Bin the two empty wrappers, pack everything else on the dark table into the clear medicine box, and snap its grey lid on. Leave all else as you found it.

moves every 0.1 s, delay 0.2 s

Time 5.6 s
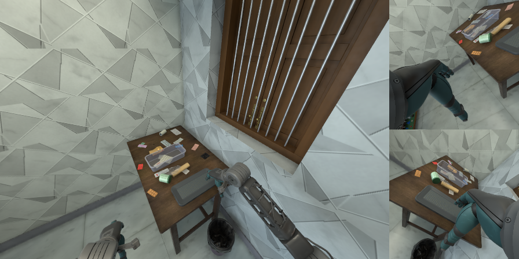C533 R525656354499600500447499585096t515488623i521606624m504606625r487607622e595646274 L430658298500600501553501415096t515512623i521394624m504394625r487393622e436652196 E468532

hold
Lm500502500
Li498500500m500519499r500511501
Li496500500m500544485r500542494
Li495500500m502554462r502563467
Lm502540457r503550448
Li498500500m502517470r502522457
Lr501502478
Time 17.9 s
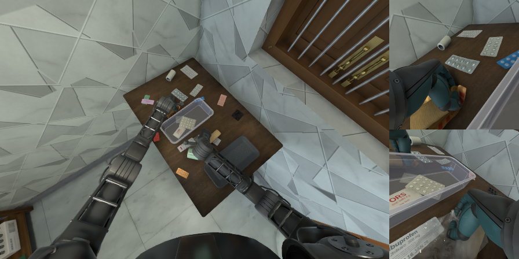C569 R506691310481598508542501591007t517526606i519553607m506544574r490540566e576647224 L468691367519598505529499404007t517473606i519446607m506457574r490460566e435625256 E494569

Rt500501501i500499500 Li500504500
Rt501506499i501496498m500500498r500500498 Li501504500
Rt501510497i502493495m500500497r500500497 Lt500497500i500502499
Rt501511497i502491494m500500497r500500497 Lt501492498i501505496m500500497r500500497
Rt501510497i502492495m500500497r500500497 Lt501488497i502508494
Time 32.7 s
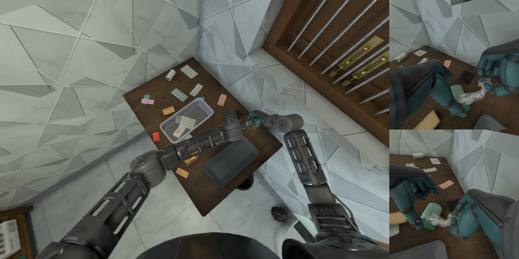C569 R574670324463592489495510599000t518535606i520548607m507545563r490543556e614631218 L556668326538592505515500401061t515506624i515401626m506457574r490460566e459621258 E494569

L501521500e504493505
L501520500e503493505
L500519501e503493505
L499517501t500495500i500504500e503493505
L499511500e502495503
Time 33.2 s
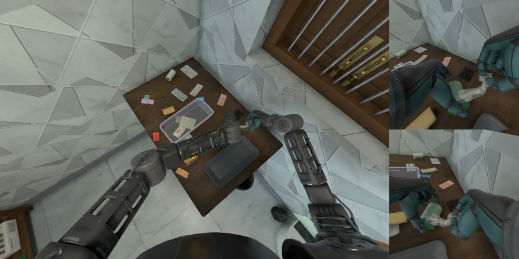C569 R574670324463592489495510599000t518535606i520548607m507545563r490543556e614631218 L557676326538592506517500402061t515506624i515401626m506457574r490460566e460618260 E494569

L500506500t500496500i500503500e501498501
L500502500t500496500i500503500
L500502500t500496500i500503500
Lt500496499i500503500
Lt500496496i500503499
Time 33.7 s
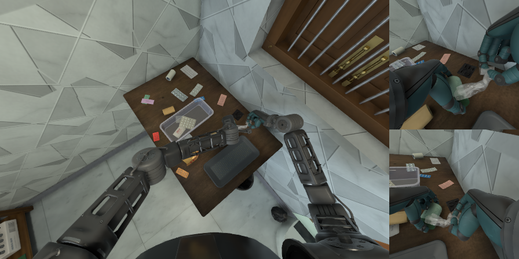C569 R574670324463592489495510599000t518535606i520548607m507545563r490543556e614631218 L557680326538592506517500402052t515499625i515407626m506457574r490460566e461616261 E494569

Lt500495493i500503497
Lt500496493i500504494
Lt500497500i500503500
Lt499495506i500508503m500500499r500500499
Lt500488506i501515504m500500497r500500497
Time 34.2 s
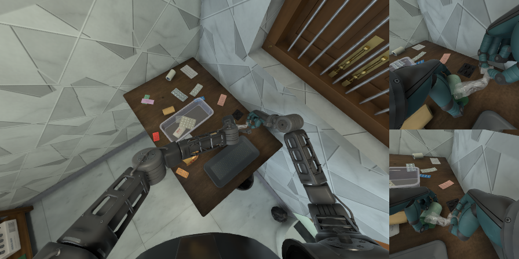C569 R574670324463592489495510599000t518535606i520548607m507545563r490543556e614631218 L556680326538592506517500402045t516494618i515410622m506456574r490460566e461617260 E494569

Lt501483502i502519501
Lt501482499m500500497r500500497
Lt500482498i501517498m500500497r500500497
L499501500m500500497r500500497
Li501518499m500500497r500500497
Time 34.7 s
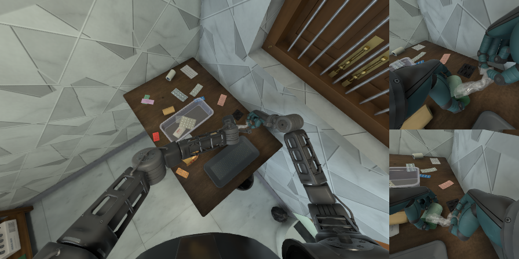C569 R574670324463592489495510599000t518535606i520548607m507545563r490543556e614631218 L557680326538592506517499401043t516493624i516413626m506456570r490459562e461617261 E494569

R502498499 Lm500500497r500499497
R505496498 Lm500500497r500499497
R508494498 Lm500500497
R509493497 Lm500499498r500499498
R509492497 Lm500499498
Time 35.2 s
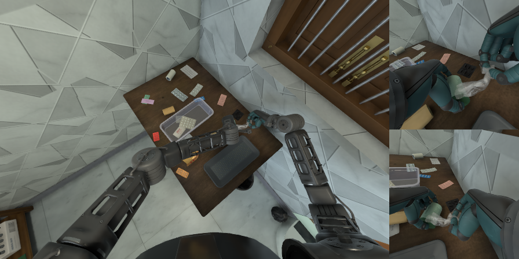C569 R575669324463592489495510599000t518535606i520548607m507545563r490543556e615631217 L556680326538592506517499402043t516493623i516412625m506456565r490459557e461617261 E494569

R509492497 Lm500499499r500499499
R509492498
R509491498 Lr500499500
R510491498 Lt498482499
R510491497 Lt496482499
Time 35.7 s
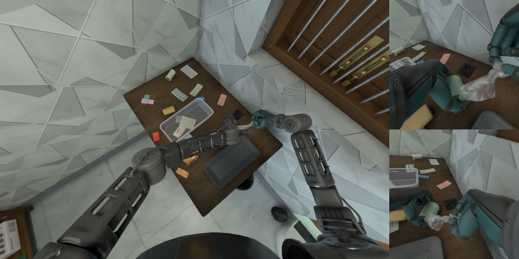C569 R579665322463592489495510599000t517535606i520548607m507545563r490543556e618629215 L557680326538592506517499401044t519493624i516413625m506455563r490457556e461616261 E494569

R511491498 Lt494482499
R510491498
R510490498t501510495
R510490499
R508492500 Lt492481499i501517499
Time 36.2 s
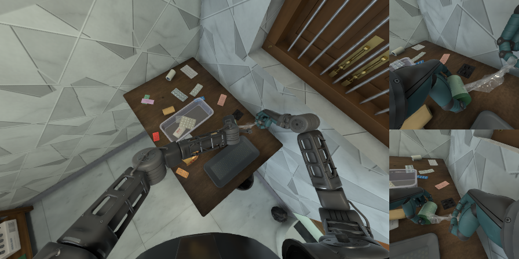C569 R583662320463592488495511599000t517535606i520548608m507545563r490543556e620627214 L557679325538592506517499402044t521494624i516413625m506455563r490457556e461616261 E494569

R505495500 L497503501501500501500
hold
Lt502481499
hold
Lt504481499
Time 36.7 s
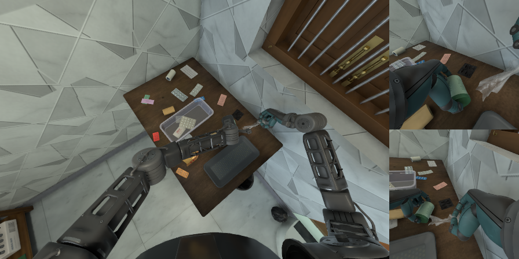C569 R586659320463592489495510599000t517535606i520548607m507545563r490543556e621626213 L556680326537593507518500402044t512494624i516413625m506455563r490457556e461617260 E494569

hold
Li500517499
hold
hold
Lt503481498
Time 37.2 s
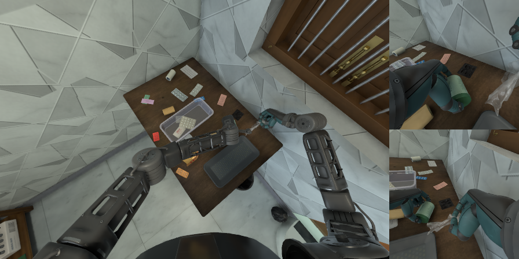C569 R586660320463592489495510599000t517535606i520548607m507545563r490543556e621626213 L556680326537592507517500402044t514494624i516413625m506455563r490457556e461617260 E494569

hold
hold
Lt501482499
hold
Lt500483499i501517499
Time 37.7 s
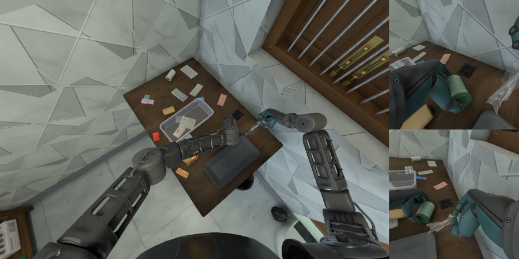C569 R586660320463592489495510599000t517535606i520548607m507545563r490543556e621626213 L556680326537592507517500402044t516494624i515413625m506455563r490457556e461617260 E494569

Lt500491500i500508500
Lt501500500i500499500
Lt500502501i500497501
Lt500504501i500496501
hold
Lt500503500i500498500m500501502r500501502
Lt500502500i500498500m500501506r500501505
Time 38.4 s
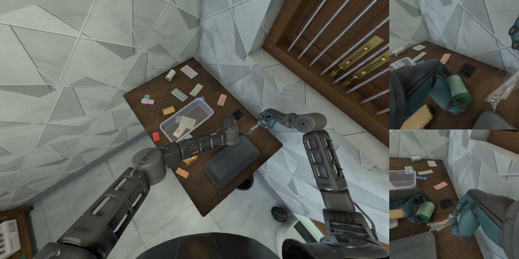C569 R586660320463592489495510599000t517535606i520548607m507545563r490543556e621626213 L556680326537592507517500402050t515498624i515409626m506455563r490457556e461617260 E494569

Lt500502500i500497500r500501505
Lt500502500i500498499m500500506r500501505
Lm500500506r500501505
L499494500t500501500r500502504
L497484499t500499500i500501500m500500503r500501503
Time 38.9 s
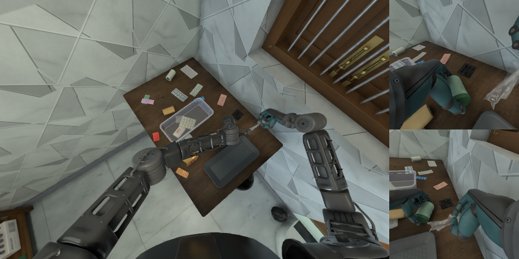C569 R586660320463592489495510599000t517535606i520548607m507545563r490543556e621626213 L556680326537592507517500402055t515501624i515406626m506456570r490458562e461617260 E494569

L493474498t500493498i500510493
L489468497t500489491i500513487
L478468490t500488485i501513483e466496510
L464471481t501490485i502510489e452499507
R496498496500500499500 L452482472499499502500t501489490i501503495e445503501
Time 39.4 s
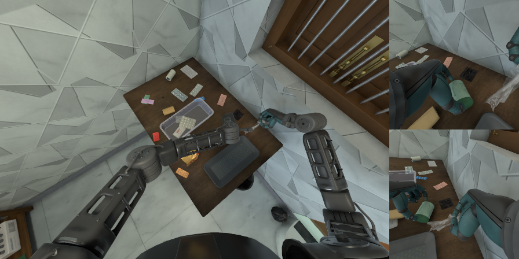C569 R586660320463592489495510599000t517535606i520548607m507545563r490543556e621626213 L553669325538592507517500402039t515491619i515419615m506456574r490460566e452615264 E494569

R490494490500499497500 L449494467498497504500t500495496i500504499e450506495
R485490484500499495500 L451505465497496505500t500497498i500503500e456507491
R483487481501499494500 L452510465497496506500i500501500e459507488
R482487480500500495500 L451512465498497506500t501495499i501504499m500500498r500500498e460506486
R483488481500500496500 L451513465498497507500t500499500i500502500m499500500r500500499e461505485
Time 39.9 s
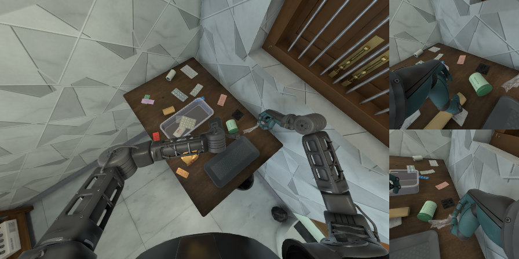C569 R582657316468594489495510599000t517535606i520548607m507545563r490543556e622625210 L530664310533594507521499402023t516481606i517427607m506456574r490460566e428618261 E494569

R488491487500500497500 L452514465498496506500t500496499i501506498m500500498r500500498e463504483
L453512467497496506500t500499500i500501500m500500501r500500501e465502482
L459511470498497505500t500501501i499497501e469501483
R500500501 L468508478498497504500t500502501e477500487
L481505486499498503500
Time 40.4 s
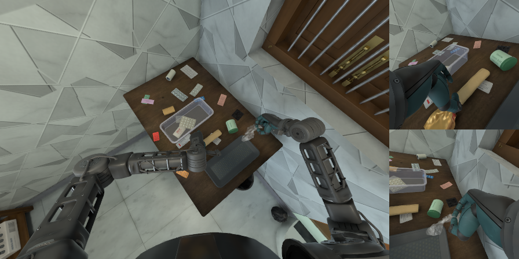C569 R576653309473596489495510599000t517535606i520548607m507545563r490543556e622625208 L505670293523597505527499404018t517477606i517431607m506456573r490460565e409619253 E494569

hold
hold
R500500500
hold
L500500500
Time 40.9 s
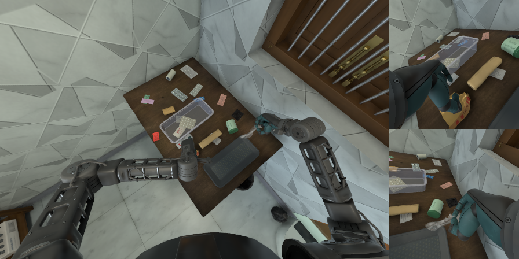C569 R576652310473596489495510599000t517535606i520548607m507545563r490543556e622625208 L499672288519598505530499404021t516478606i516427608m506456574r490460566e406619251 E494569

hold
hold
hold
hold
hold
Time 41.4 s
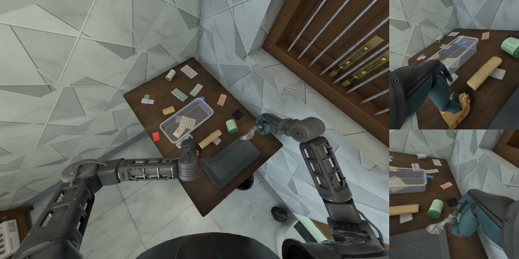C569 R576652310473596489495510599000t517535606i520548607m507545563r490543556e622625208 L499672288519598505530499404021t516478606i516427608m506456574r490460566e406619251 E494569

hold
hold
hold
hold
hold
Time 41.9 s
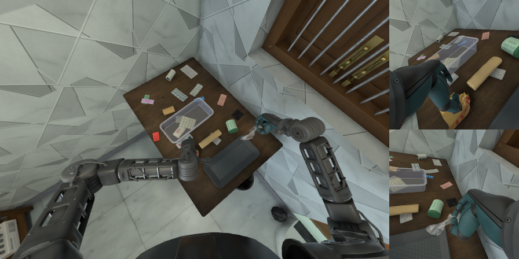C569 R576652310473596489495510599000t517535606i520548607m507545563r490543556e622625208 L499672288519598505530499404021t516478606i516427608m506456574r490460566e406619251 E494569

hold
hold
hold
hold
hold
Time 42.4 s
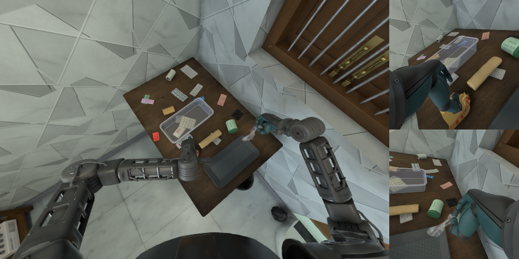C569 R576652310473596489495510599000t517535606i520548607m507545563r490543556e622625208 L499672288519598505530499404021t516478606i516427608m506456574r490460566e406619251 E494569

hold
L498509497t500498500i500502500
L497519494t500497499i500503499
L495529491t500499500i500501500
L495531491t501496499i501504499m500500499r500500499e498507491
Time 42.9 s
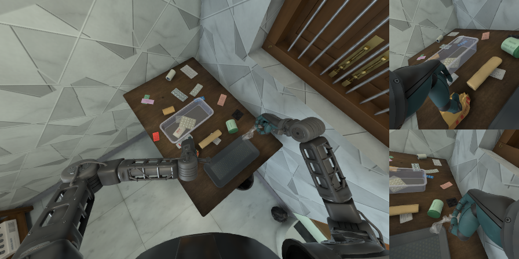C569 R576652310473596489495510599000t517535606i520548607m507545563r490543556e622625208 L498674288519598505530499404020t516477606i517428608m506456574r490460566e405620250 E494569

L495528493t500501500i500500501m500500501r500500501e499505493
L497523496t500501500r500500501
L499519499i500498500m500500501
L500517499
L500511500
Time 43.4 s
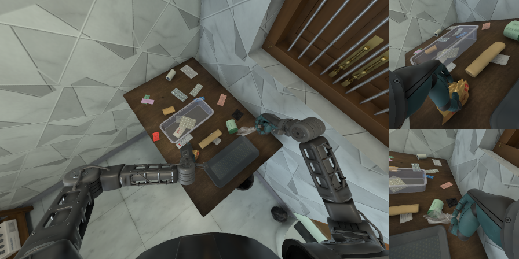C569 R576652310473596489495510599000t517535606i520548607m507545563r490543556e622625208 L496687285519598505530499405018t517476606i517430608m506456575r490460566e405624246 E494569

L500506500t501496500i500505500
hold
hold
Lt500497501i500504501
L500502499i500504501
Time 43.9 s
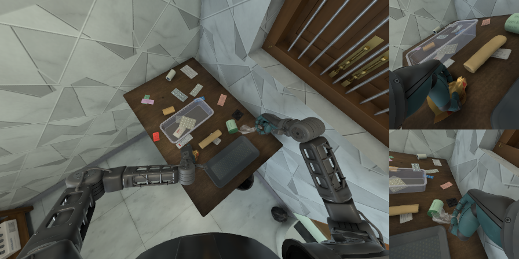C569 R576653310473596489495510599000t517535606i520548607m507545563r490543556e622625208 L496691285520598505530499404014t517474606i517433607m506456575r490460566e406624245 E494569

Li500504500
Lt500497500i501505500
Lt500496500
Li500504500
Lt500496500i500504500
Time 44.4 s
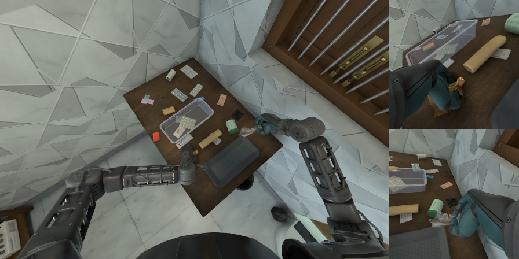C569 R576653310473596489495510599000t517535606i520548607m507545563r490543556e622625208 L497691285520598505530499404006t518470606i518440607m506456575r490460566e406624245 E494569

Li500504500
Lt500497501i500504501
Lt500497501i500504501
Lt500497500i501504500
Lt500496500i501505500
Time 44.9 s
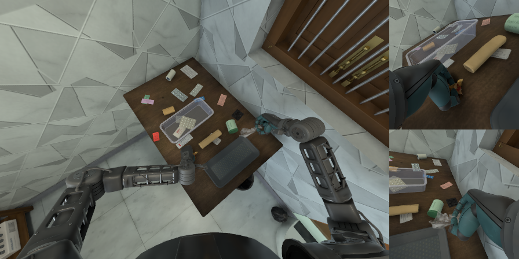C569 R576653310473596489495510599000t517535606i520548607m507545563r490543556e622625208 L497691285520598505530499404000t518465606i519445608m506457575r490460566e406624245 E494569

hold
Lt500497500i500504499
Lt500500499i500501500
Lt501496497i501505497m500500498r500500498
Lt501491496i502508495m500500497r500500497
Lt501489494i502510493m500500497r500500497
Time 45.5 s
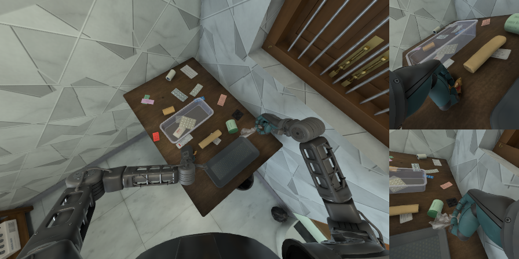C569 R576652310473596489495510599000t517535606i520548607m507545563r490543556e622625208 L496691285520598505530499404000t518463606i520449607m506456574r490460566e406624245 E494569

Li502510494m500500497r500500497
Lm500500497r500500497
L500499499t501489495m500500497r500500497
L500493499m500500497r500500497
L500485500t501491496i502508495m500500497r500499497
L500479501t500494498i501506497m500500497r500499497e496493506
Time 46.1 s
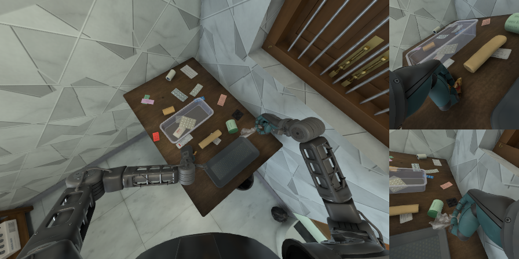C569 R576652310473596489495510599000t517535606i520548607m507545563r490543556e622625208 L496691285519598505530499404000t518463606i520449607m506456569r490460560e406624245 E494569

L500473501t500495498i501505497m500500497e496491508
L500465501m500500497r500499498e495489508
L500458500m500499498e495489508
L500455500m500499498r500499499e496489509
L500455500i501506497e498489510
